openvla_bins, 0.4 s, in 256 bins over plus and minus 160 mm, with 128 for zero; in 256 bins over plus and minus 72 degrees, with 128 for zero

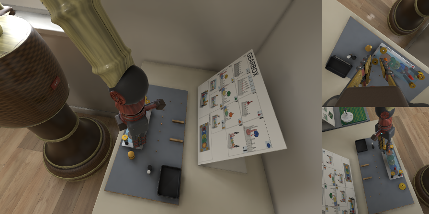R -86 111 538, -7 57 82, -47 -75 47, 28. Base. Camera 606, 6 -57 -82

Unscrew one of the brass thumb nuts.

128 129 128 124 154 166 33 128 128 128
